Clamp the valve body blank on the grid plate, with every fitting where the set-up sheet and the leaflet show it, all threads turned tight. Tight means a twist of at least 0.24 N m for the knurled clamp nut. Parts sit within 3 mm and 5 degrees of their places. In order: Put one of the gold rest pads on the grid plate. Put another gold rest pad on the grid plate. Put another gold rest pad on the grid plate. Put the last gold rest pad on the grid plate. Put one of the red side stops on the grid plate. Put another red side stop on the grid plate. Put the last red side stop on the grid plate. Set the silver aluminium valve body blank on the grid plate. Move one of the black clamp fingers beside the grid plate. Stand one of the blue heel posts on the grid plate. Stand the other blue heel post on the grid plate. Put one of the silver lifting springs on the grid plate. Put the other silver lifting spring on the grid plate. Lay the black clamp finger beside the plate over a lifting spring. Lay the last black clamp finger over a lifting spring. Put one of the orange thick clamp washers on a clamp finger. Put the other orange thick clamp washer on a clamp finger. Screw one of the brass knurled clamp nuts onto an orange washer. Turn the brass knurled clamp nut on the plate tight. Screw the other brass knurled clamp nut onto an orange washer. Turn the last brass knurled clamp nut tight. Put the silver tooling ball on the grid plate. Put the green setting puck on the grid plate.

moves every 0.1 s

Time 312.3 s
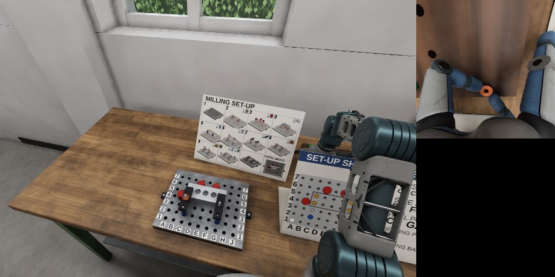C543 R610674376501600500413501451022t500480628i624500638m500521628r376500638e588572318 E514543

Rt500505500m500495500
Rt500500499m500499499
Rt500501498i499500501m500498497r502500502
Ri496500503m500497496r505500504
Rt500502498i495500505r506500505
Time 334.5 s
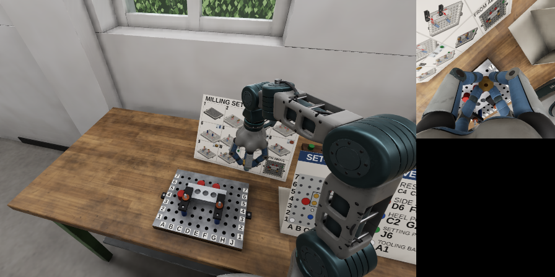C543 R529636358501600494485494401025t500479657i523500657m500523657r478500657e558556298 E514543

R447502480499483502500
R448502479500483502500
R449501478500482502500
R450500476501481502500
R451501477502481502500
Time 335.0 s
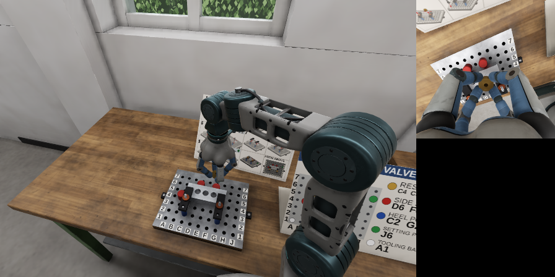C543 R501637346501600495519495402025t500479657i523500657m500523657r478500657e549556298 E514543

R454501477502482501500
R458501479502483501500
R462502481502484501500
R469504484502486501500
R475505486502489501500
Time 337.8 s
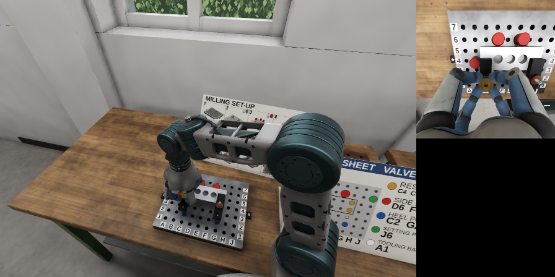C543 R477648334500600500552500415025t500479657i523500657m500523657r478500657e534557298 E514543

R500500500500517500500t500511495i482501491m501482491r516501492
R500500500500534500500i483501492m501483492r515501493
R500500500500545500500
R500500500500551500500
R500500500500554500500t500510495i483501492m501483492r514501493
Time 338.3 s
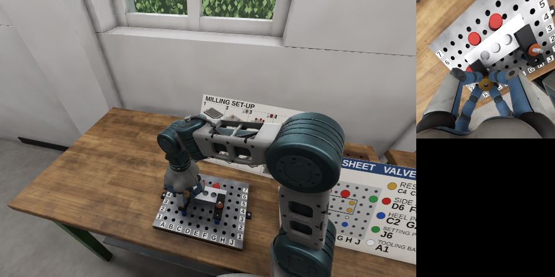C543 R477648334500600500483500402025t500479657i523500657m500523657r478500657e534557298 E514543

R500500500500555500500i483501492m501483492r514501493
R500500500500554500500i483501492m501483492r514501493
R500500500500554500500t500511495i482501491m501482491r516501492
R500500500500554500500t500512494i480501490m501480490r517501491
R499500500500554501500i480501490m501480490r518501491
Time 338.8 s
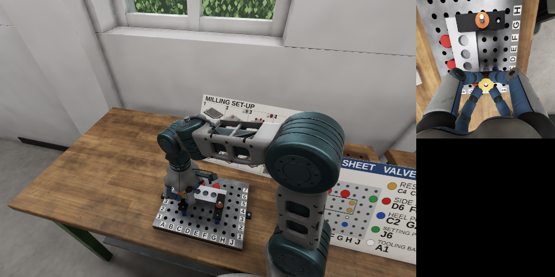C543 R477648334500600500412500453025t500479657i523500657m500523657r479500657e533556297 E514543

R499500500500554501500i480501490m501480490r517501491
R499500500500555500500i480501489m501480490r517501491
R499500500500555500500i480501489m501480490r517501491
R499500501500554500500i480501490m501480490r518501491e500501501
R499500501500554500500
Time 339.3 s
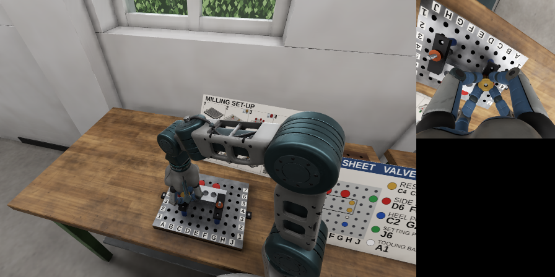C543 R477648334501600500419500558025t500479657i522500657m500522657r479500657e532556297 E514543

R499500501500554501500
R499500501500554501500
R499500501500554501500
R499500501500555500500
R499500501500555500500
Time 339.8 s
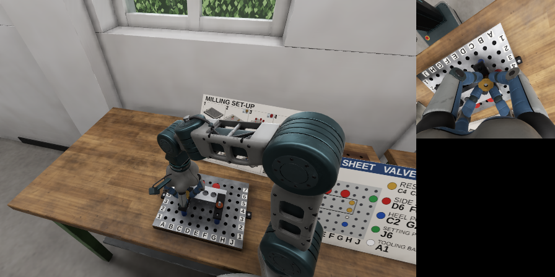C543 R477649334500600500506500600025t500479657i522500657m500522657r478500657e532555296 E514543

R500500501500554500500
R500500501500554500500
R500500501500555500500
R500500501501555500500
R500500501501554500500
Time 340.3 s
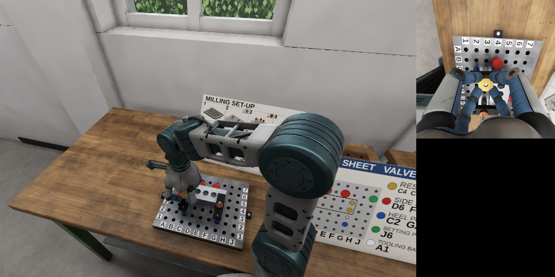C543 R477649334500600500588499548025t500479657i522500657m500523657r478500657e530555295 E514543

R500500501500554501500
R500500501500554501500e499499499
R500500501500552500500t500509496i485501493m501485493r514501494
R500500501500543500500t500503499i495500498m500495498r505500498
R500500501500531500500t500499500i501500500m500501500r499500500
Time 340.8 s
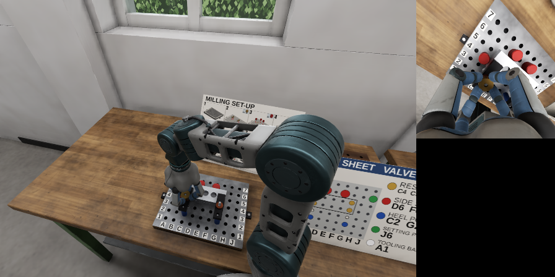C543 R477649334500600500592500462026t500478657i523500657m500524657r478500657e529554293 E514543

R501500500500517500500t500497500i503500500m500503500r497500500
Rt500495500i505500500m500504500r496500500
R500501500t500489500i510500500m500509500r490500500
Rt500491500i508500500m500507500r492500500
R500500500t500495500
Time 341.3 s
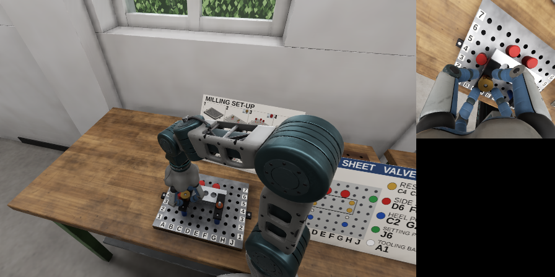C543 R477649334500600500588500453046t500467657i532500657m500532657r468500657e529554293 E514543

R500499500500497500500
R500500500500483500500
R500500500500468500500
R501500500500456500500
R501500500500449500500
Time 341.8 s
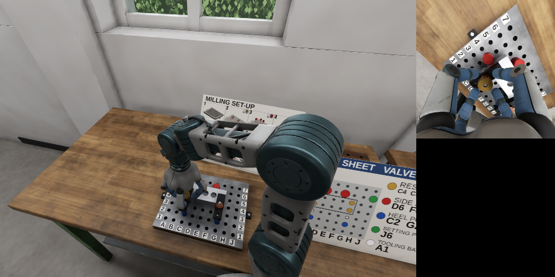C543 R477649334500600500600500503047t500467657i533500657m500533657r467500657e529555294 E514543

R500500500500446500500
R500500500500445500500
R500500500500445500500
R500499500500445500500
R500500500500446500500
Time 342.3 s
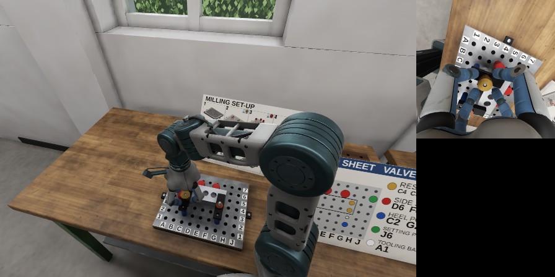C543 R477649334500600500550500587047t500467657i533500657m500533657r467500657e531555295 E514543

R500500499500446500500
R500500500500445500500
R500500500500445500500
R500500500500446500500
R500500500500446500500
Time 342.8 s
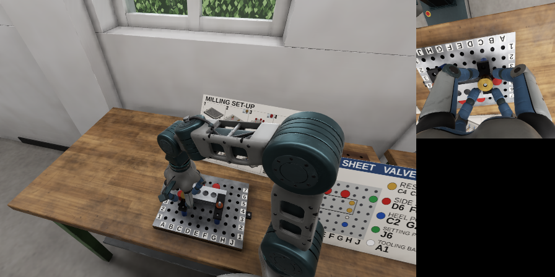C543 R477649334500600500453500588047t500467657i533500657m500533657r467500657e532556296 E514543

R500500500500446500500
R500500500500445500500
R500500500500445500500
R500499500500446500500
R500500500500446500500
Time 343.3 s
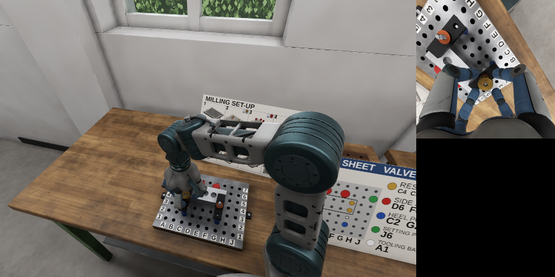C543 R477649334500600500400500506047t500467657i533500657m500533657r467500657e533556297 E514543

R501500500500445500500
R501500500501445500500
R500500500501446500500
R500500500500446499500
R500500500500446499500
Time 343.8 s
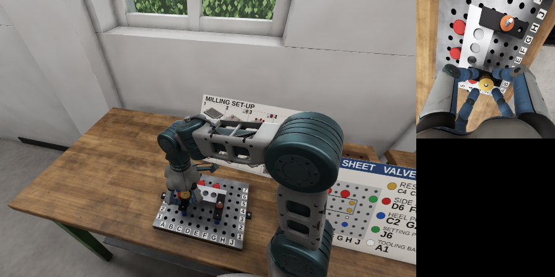C543 R477649334500600500442500418047t500467657i533500657m500533657r467500657e533557298 E514543

R500500500500446500500
R500499499500445500500
R500499500500445500500
R500500500500448500500t500505500i495500500m500494500r506500500
R500500500500457500500t500511500i489500500m500489500r511500500
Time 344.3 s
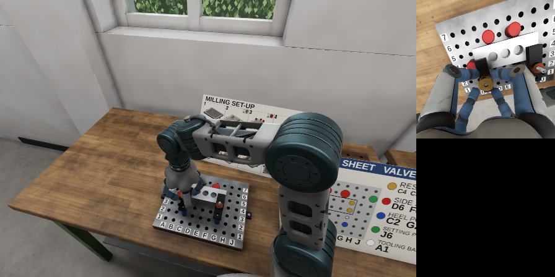C543 R477649334501600500536500407041t500470657i531500657m500530657r470500657e533557298 E514543

R500500500500469500500t500503500i497500500m500498500r502500500
R500500500500484501500t500503499i493500498m500493498r507500498
R500500500500495501500t500508496i487500494m500486494r514500494
Rt500513495i480500491m500479491r521500491
hold
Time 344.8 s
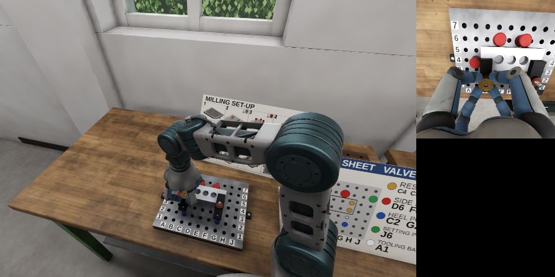C543 R477649334500600500555500417027t500478655i523500656m500523656r478500656e534557298 E514543

R500499500501503500500
R500499500501517500500m500481491
R500500500500533500500
R500500500500545500500
R500500500500551500500
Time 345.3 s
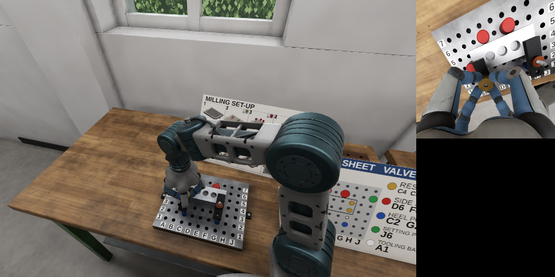C543 R477649334500600501506501400027t500478656i523500656m500523656r478500656e534557298 E514543

R500500500500554500500
R500500500500555500500
R500500500500555500500e501502501
R500500500500555500500
R500500500500555501500
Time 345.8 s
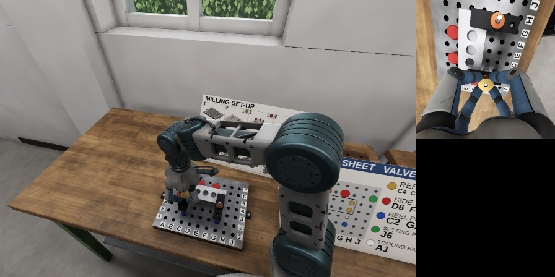C543 R477649334500600501418501443027t500478656i523500656m500523656r478500656e533557298 E514543

R500500500500555500500
R500500500499554500500
R500500500499554500500
R500500500500555500500
R500500500500555500500
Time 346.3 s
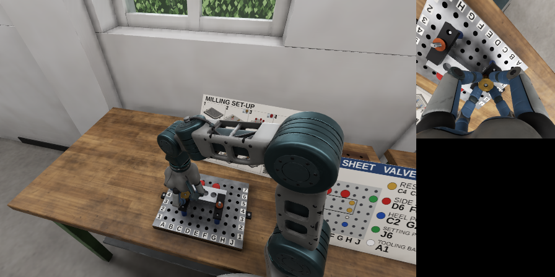C543 R477649334501600500408500540027t500478656i523500656m500523656r478500656e533556298 E514543

R499500501500555501500
R499500501500555501500
R499500501500555500500
R499500501500555500500
R499500501500555500500
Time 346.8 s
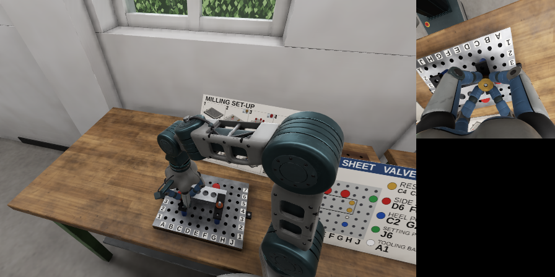C543 R477649334500600500476500597027t500477656i523500656m500523656r478500656e532556297 E514543

R500500501501554500500
R500500501501554500500
R500500501500555501500
R500500501500555501500
R500500501500555500500
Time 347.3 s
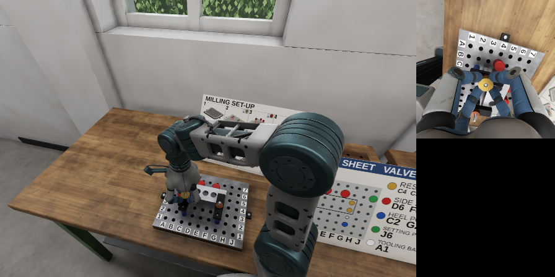C543 R477649334500600500576500564027t500478656i523500656m500523656r478500656e530555295 E514543

R500500501500555500500
R500500501501555500500e499499499
R500500501501555500500
R500500501500553500500t500507497i487501494m500486494r513501494
R500500501500544500500t500502499i496500498m500495498r505500498
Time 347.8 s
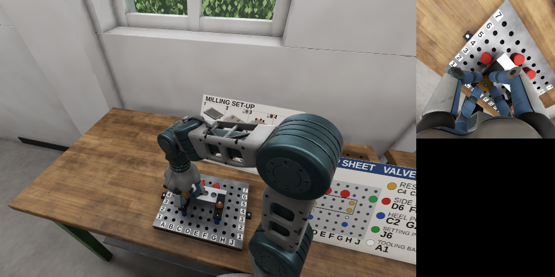C543 R477649334500600500596500471027t500478656i523500656m500523657r477500656e529555294 E514543

R500500501500531500500t500499500i501500500m500501500r499500500
R500500501500517500500t500497500i503500500m500503500r497500500
Rt500495500i505500500m500505500r495500500
Rt500492501i507500501m500507500r492500500
Ri506500501m500506500
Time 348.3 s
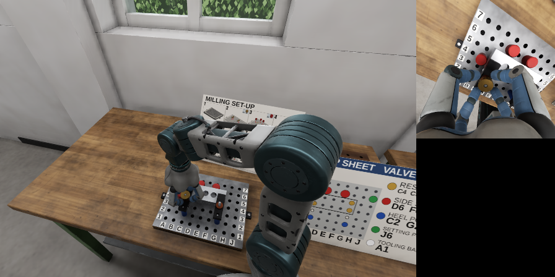C543 R477649334500600500587500451041t500470656i529500657m500530657r470500657e528554293 E514543

Rt500496501i504500501
Rr498500501
R501500499500491500500
R501500499500475500500i501500500
R500500500500461500500t500499500
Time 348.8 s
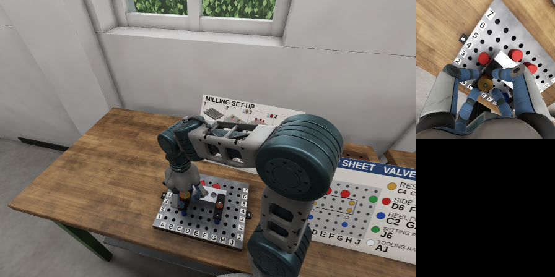C543 R477649334500600500597500474046t500468657i532500657m500533657r467500658e529555294 E514543

R500500501500452500500
R500500500500448500500
R500500499500446500500
R500500500500446500500
R500499500500446500500
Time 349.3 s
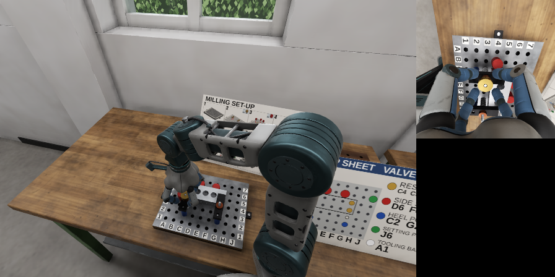C543 R477649334500600500576500565047t500467657i533500657m500533657r467500658e530555295 E514543

R501499500500447500500
R500500500500447500500
R500500500500446500500
R500500500500446500500
R501500500500446500500
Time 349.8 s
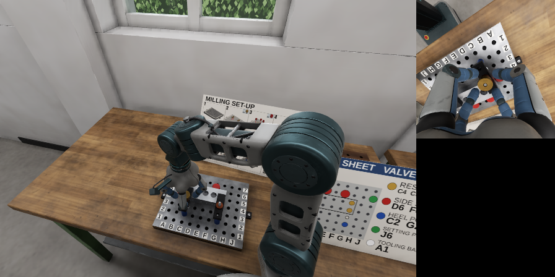C543 R477649334500600500486500599047t500467657i533500657m500533657r467500658e532555296 E514543

R500500500500446500500
R500500500500447500500
R500500500500447499500
R500500500500447499500
R500500500500446500500
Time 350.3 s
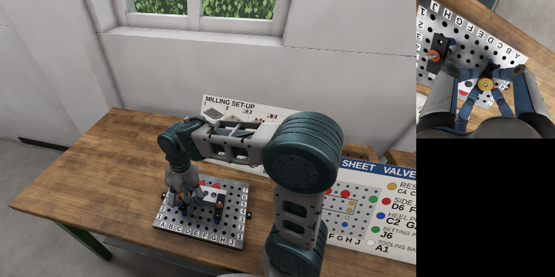C543 R477649334500600500409500542047t500467657i533500657m500533657r467500658e532556297 E514543

R500500500500446500500
R500500500500447500500
R500500500500447500500
R500500500500446500500
R500499500500446500500
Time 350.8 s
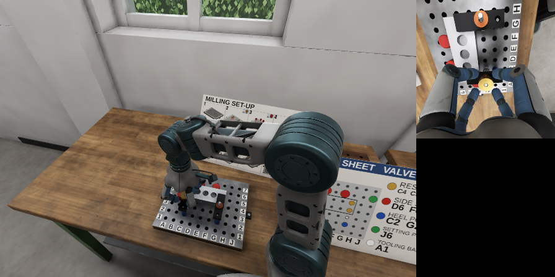C543 R477649334500600500416500446047t500467657i533500657m500533657r467500658e533557298 E514543

R500500500500447500500
R500500500501447500500
R500500500501446500500
R500500500500446500500
R501500500500447500500
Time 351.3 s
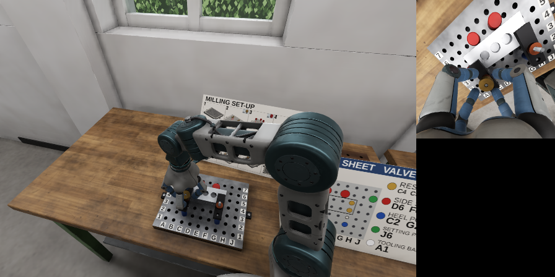C543 R477649334500600500500500400047t500467657i533500657m500533657r467500658e534557298 E514543

R501500499500453500500t500511500i489500500m500489500r512500499
R500499499501463500500
R500500500500476500500t500501500i498500500m500499500r503500499
R500500501500490500500t500504498i492500497m500492497r509500497
R500500501500498500500t500509496i485500493m500485493r515500493
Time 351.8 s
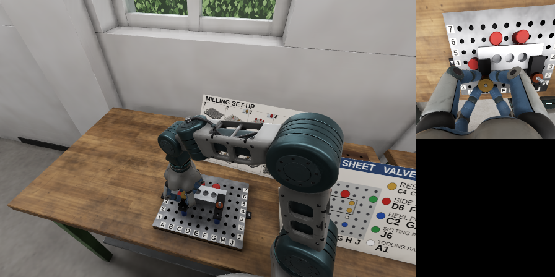C543 R477649334500600500547500412029t500476656i523500656m500524656r477500656e534557298 E514543

Rt500513495i480500491m500480491r520500491
hold
R500499500500509500500
R500499500500525500500
R500499500500540500500
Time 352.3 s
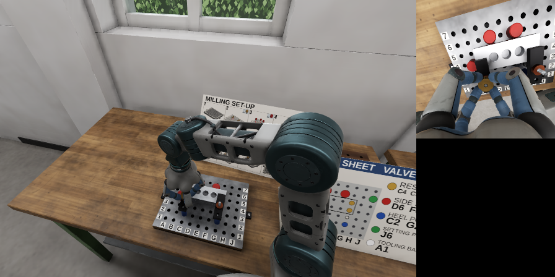C543 R477649334500600500524500403025t500479656i522500656m500523656r478500656e534557298 E514543

R500499500500549500500r518500491
R500500500500552500500
R500499500500553500500e501502500
R500499500500554500500
R500499500500554500500
